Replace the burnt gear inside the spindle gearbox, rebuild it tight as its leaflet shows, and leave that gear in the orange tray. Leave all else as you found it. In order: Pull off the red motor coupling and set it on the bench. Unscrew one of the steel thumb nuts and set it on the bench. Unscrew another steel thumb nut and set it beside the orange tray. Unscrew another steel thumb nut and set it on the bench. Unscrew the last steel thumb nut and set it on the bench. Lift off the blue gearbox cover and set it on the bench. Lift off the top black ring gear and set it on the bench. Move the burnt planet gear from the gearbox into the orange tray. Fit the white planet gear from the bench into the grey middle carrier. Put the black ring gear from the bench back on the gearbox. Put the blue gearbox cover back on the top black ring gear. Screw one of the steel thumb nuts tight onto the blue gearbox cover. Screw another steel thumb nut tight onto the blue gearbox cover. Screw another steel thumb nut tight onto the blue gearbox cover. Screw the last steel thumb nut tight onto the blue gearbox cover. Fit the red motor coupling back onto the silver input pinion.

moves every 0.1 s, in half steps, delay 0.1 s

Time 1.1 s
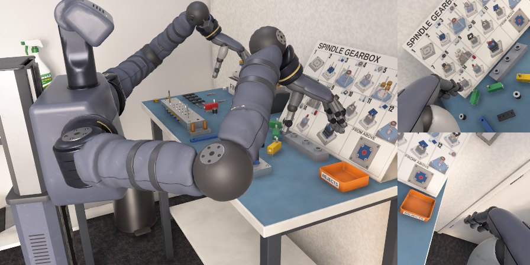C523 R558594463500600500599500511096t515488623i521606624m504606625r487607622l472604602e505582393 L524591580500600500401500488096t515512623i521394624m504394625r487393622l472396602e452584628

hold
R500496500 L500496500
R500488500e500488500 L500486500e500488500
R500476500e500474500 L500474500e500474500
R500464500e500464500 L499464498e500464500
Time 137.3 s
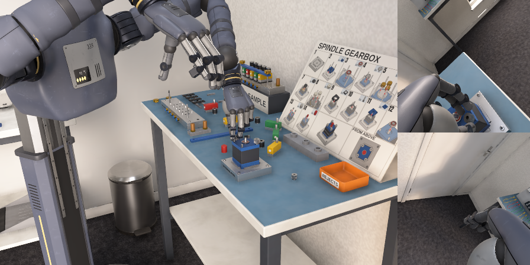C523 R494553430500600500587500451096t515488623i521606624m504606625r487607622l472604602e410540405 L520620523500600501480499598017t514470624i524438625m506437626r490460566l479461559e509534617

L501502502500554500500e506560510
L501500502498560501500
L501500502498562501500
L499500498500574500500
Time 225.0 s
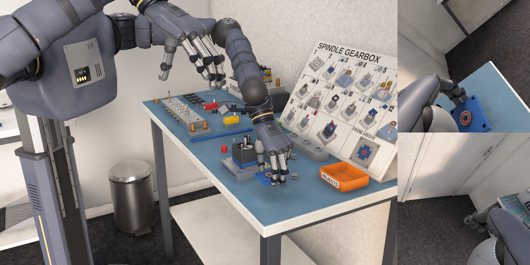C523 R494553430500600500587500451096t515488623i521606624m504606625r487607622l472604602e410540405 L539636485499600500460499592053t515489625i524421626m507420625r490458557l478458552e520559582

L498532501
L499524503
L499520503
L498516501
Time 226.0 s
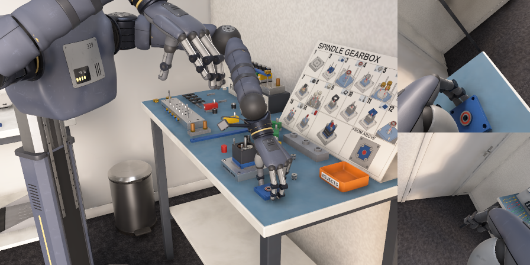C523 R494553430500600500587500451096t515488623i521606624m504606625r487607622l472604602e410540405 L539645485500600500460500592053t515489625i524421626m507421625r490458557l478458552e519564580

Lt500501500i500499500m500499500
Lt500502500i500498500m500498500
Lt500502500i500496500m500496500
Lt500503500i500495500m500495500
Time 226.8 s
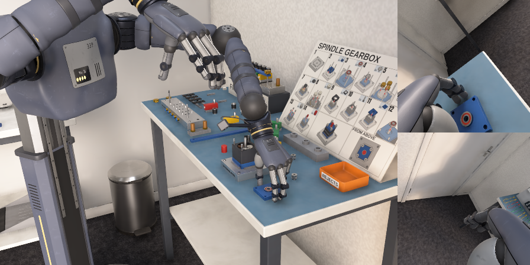C523 R494553430500600500587500451096t515488623i521606624m504606625r487607622l472604602e410540405 L539645485500600500460500592071t515496625i524410626m507412625r490459560l478460553e519564580

Li500502500
L500498500i500503500r500501503
L500496500m500499500r500500502l501500502
L500488500m500502500r500500502
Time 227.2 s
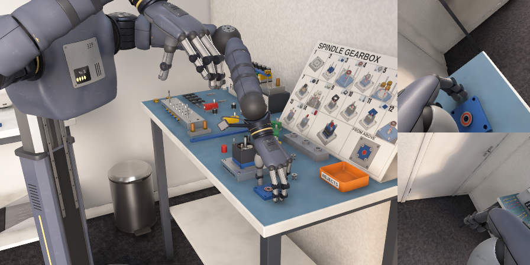C523 R494553430500600500587500451096t515488623i521606624m504606625r487607622l472604602e410540405 L539645485500600500460500592072t515496625i524410625m507407625r490460564l478461558e519564580

L500476500m500504500
L500456500r500499501
L500438500
L499420503e503454517
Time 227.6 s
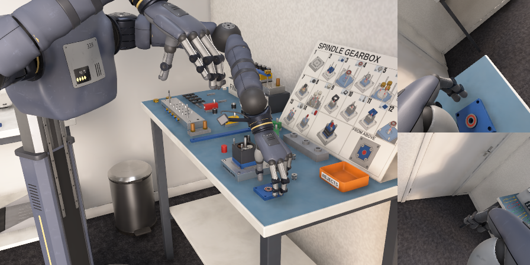C523 R494553430500600500587500451096t515488623i521606624m504606625r487607622l472604602e410540405 L539639485500600500460500592070t515496625i524411625m507410625r490460566l479461560e520561581

L498410508e503446521
L489416529
L481432555501502502500
L475458577
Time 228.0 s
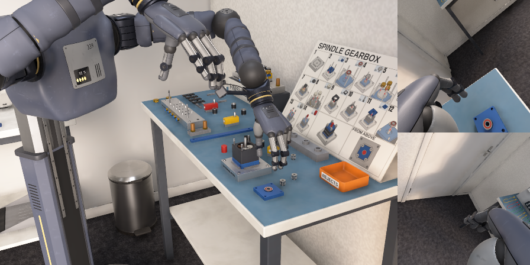C523 R494553430500600500587500451096t515488623i521606624m504606625r487607622l472604602e410540405 L538621488500600500460500592070t515496625i524411625m507410625r490460566l479461560e520551587

L472484591
L469498594500500500500
L469500590e469496585
L473508576
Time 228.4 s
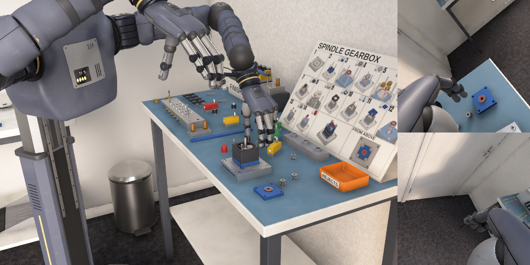C523 R494553431500600500587500451096t515488623i521606624m504606625r487607622l472604602e410540405 L532616506500600500461500592070t515496625i524411625m507410625r490460566l479461560e515549607

L477516560
L488526535
L497534511
L500540500
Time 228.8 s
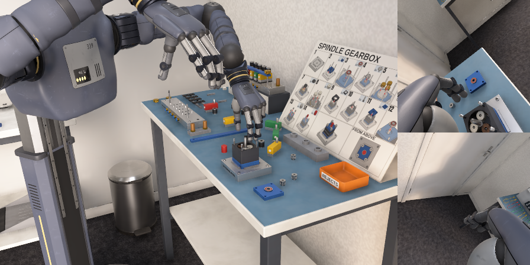C523 R493553431500600500587500451096t515488623i521606624m504606625r487607622l472604602e410540405 L527619520500600500461500592070t515496625i524411625m507410625r490460566l479461560e510550619

L501538497
L500534500
L499530503
L500518500
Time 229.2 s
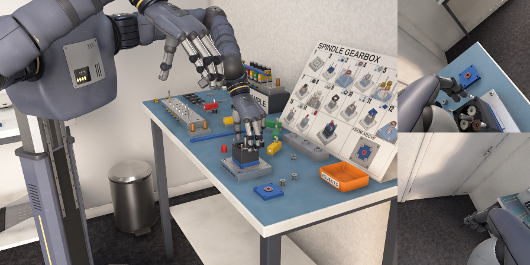C523 R494553430500600500587500451096t515488623i521606624m504606625r487607622l472604602e410540405 L527627520500600500461500592070t515496625i524411625m507410625r490460566l479461560e511553618

L500506500
hold
hold
Lt500498500i500504500m500503500
Lt500496500i500506500m500505500
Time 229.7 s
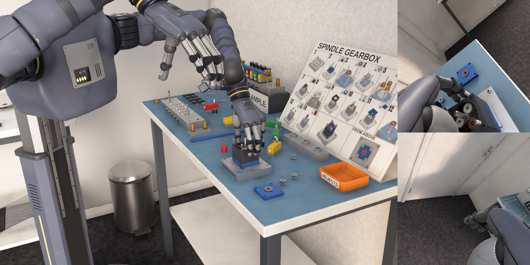C523 R494553430500600500587500451096t515488623i521606624m504606625r487607622l472604602e410540405 L527629520500600500461500592070t515496625i524411625m507410625r490460566l479461560e511555618

L500500500m500505500
Lt500496500i500505500m500505500
Lt500496500i500505500m500505500
Li500505500m500505500
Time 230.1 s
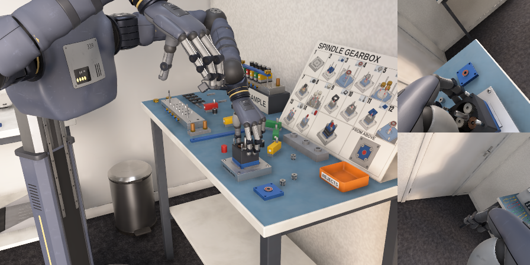C523 R494553430500600500587500451096t515488623i521606624m504606625r487607622l472604602e410540405 L527629520500600500461500592060t515492625i524417625m506416625r490460566l479461560e511555618

Lt500496500i500505500m500505500
Lt500496500i500500501m500505500
Lt500497500i500501500m500501500
Lt500491499i499505499m500503499r500500498l500500498
Lt501484498i499508499m500507498r500500497l500500497
Lt501483498i499508499m500508498
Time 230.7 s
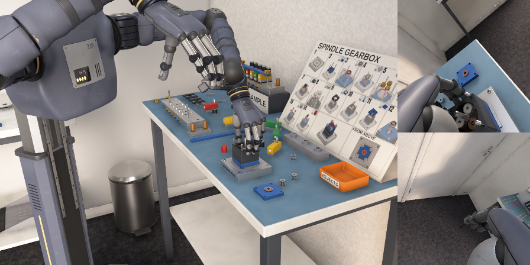C523 R494553430500600500587500451096t515488623i521606624m504606625r487607622l472604602e410540405 L527629520500600500461500592053t515489625i524421625m506421625r490460565l479461559e511555618

L500498500t501482498i499510499m500510498r500500497l501500497
L500486500r500500497
L500472500l501499498
L500462500r499500497l500500498
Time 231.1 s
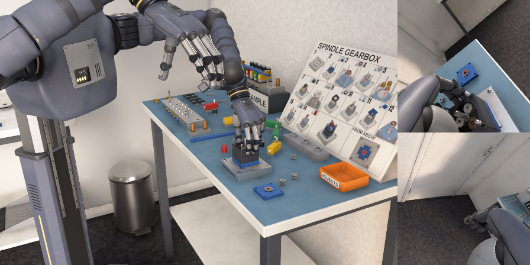C523 R494553430500600500587500451096t515488623i521606624m504606625r487607622l472604602e410540405 L527629520500600500461500592051t515488625i524422625m507422625r491460561l479461555e511554618

L500458500e496478505
L500458500t500481497r500499497l500500498
L502462499
L520466498
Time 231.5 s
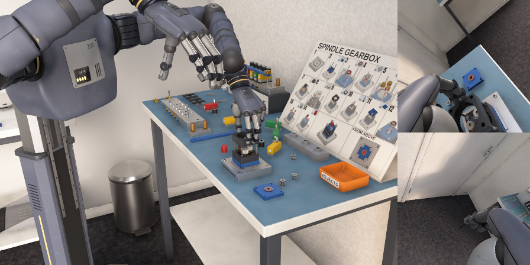C523 R494553430500600500587500451096t515488623i521606624m504606625r487607622l472604602e410540405 L528620520500600500461500592051t515488625i524422625m507422625r490460558l479461553e510550619

L545472497r499499499l500499499
L571484495
L589494494
L596502495t502482498r500499499l500499499
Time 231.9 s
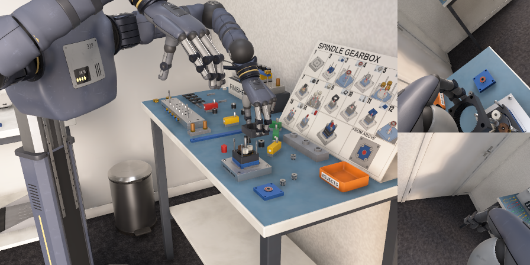C523 R494553431500600500587500451096t515488623i521606624m504606625r487607622l472604602e410540405 L537615519500600500461500592051t515488624i524422625m507422625r490458557l479459552e511548618

L596508495e517502462
L583532495
L565556497
L537578499
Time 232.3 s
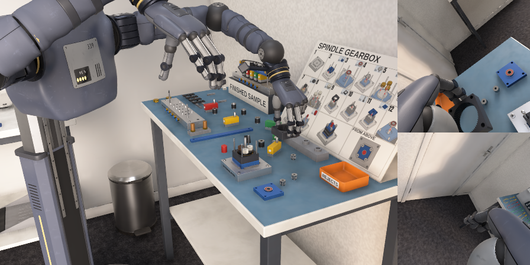C523 R494553430500600500587500451096t515488623i521606624m504606625r487607622l472604602e410540405 L557618518499600500461500592051t515488624i524422625m507422625r490458556l478458551e515550609

L514586501
L501576502
L498556501e502522487
L498536501e503512489
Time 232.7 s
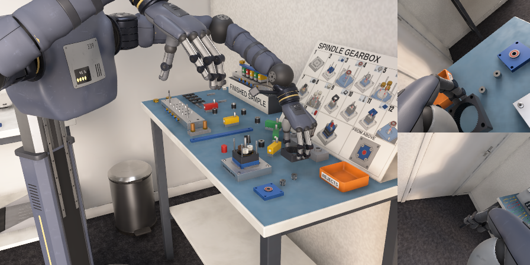C523 R494553430500600500587500451096t515488623i521606624m504606625r487607622l472604602e410540405 L563636518499600500461500592051t515488624i524422625m507422625r490458556l478458551e516560604

L498524501
L497518499
L498516501
L500510500
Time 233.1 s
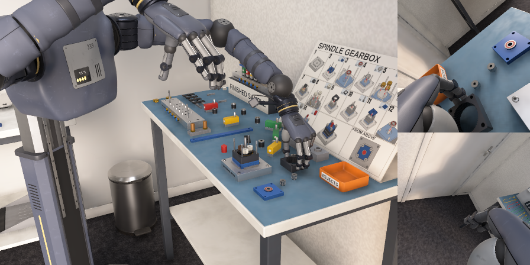C523 R494553430500600500587500451096t515488623i521606624m504606625r487607622l472604602e410540405 L562642518500600500461500592051t515488624i524422625m507422625r490458556l478458551e516562602

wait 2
L498500501t500485498i500507499m499507498
Lt500494500i500503500m500503500
Lt500501500i500499500m500499500
Lt500502500i500498500m500498500
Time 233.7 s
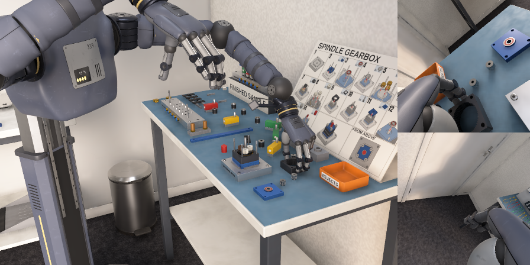C523 R494553430500600500587500451096t515488623i521606624m504606625r487607622l472604602e410540405 L563644518500600500461500592053t515489625i524421626m506421625r490458556l478458551e516563602

Lt500503500i500497500m500497500
Lt500504500i500496500m500496500
Lt500507500i500491500m500491500r500502503l500501501
Lt500505500r500502506l501502505
Lt500502500r500502506l500501504
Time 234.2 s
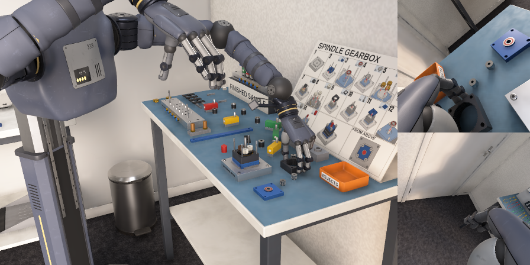C523 R494553430500600500587500451096t515488623i521606624m504606625r487607622l472604602e410540405 L562644518500600500461500592067t515495625i524414626m506413625r490459558l478459552e516563602

Lm500499500r500500503l500501503
Lr500500502l500500502
L499498498r500500502
L499494498r500500502l501500502
L500482500r500500502
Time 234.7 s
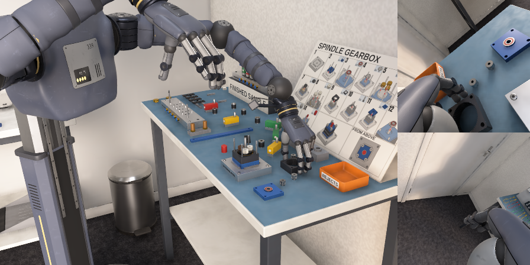C523 R494553430500600500587500451096t515488623i521606624m504606625r487607622l472604602e410540405 L562644518500600500461500592070t515496625i524411626m506411625r490460563l478460557e516563602

L501468502r500500502l500500502
L500448500l500500502
L499430498
L496416500e497458518
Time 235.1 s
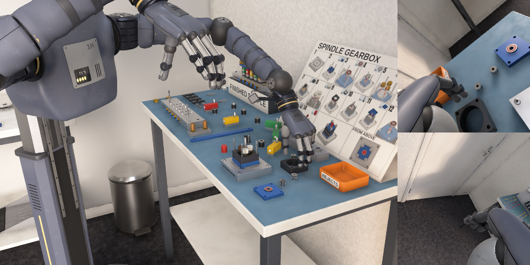C523 R494553430500600500587500451096t515488623i521606624m504606625r487607622l472604602e410540405 L562637518500600500461500592070t515496625i524411626m506411625r490460566l478461559e516560604

L489408502e496454521
L466414501e490456527
L438432504
L415460506
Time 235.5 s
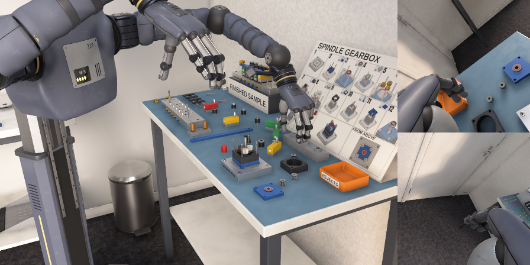C523 R494553430500600500587500451096t515488623i521606624m504606625r487607622l472604602e410540405 L559618518500600500461500592070t515496625i524411626m506411625r490460566l478461559e515550609

L404482505
L404496505
L410500504
L429498502e491494519
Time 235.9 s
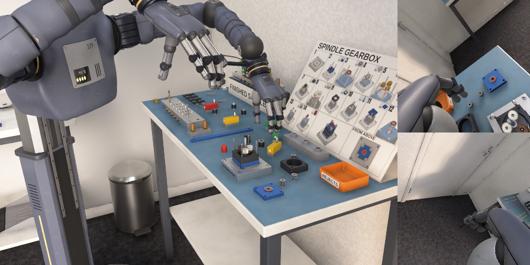C523 R494553430500600500587500451096t515488623i521606624m504606625r487607622l472604602e410540405 L539612519500600500461500592070t515496625i524411626m506411625r490460566l478461559e511547618

L453498502e494494510
L475500501e498498504
L491502501
hold
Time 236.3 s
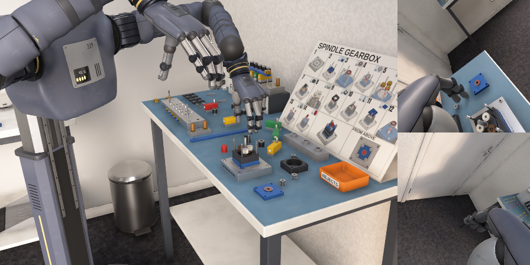C523 R494553430500600500587500451096t515488623i521606624m504606625r487607622l472604602e410540405 L527612520500600500461500592070t515496625i524411626m506411625r490460566l478461559e509547620

hold
hold
Lt500501500i499498500m500504499
Lt500506500i496492500m499519492
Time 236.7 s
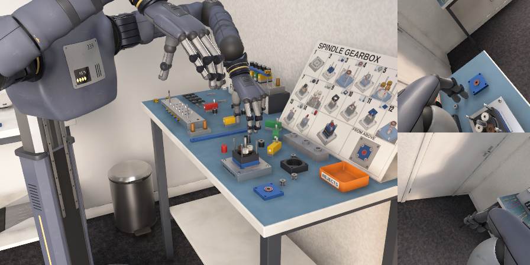C523 R494553430500600500587500451096t515488623i521606624m504606625r487607622l472604602e410540405 L527612520500600500461500592070t515496625i524411626m506411625r490460566l478461559e509547620

Lt500512499i493487499m499539473
Lt500514498i493487498m500538459
Lm502522464
Li498497499
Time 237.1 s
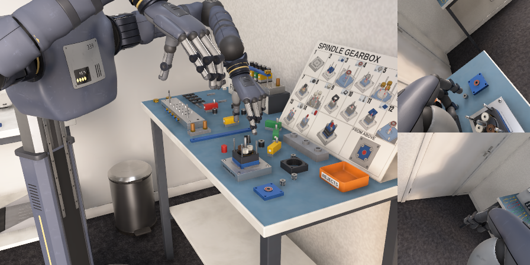C523 R494553430500600500587500451096t515488623i521606624m504606625r487607622l472604602e410540405 L527612520500600500461500592069t515509623i516396624m506454590r490460566l478461559e509547620

Lt500502500m500502493
Lm500500495
hold
hold
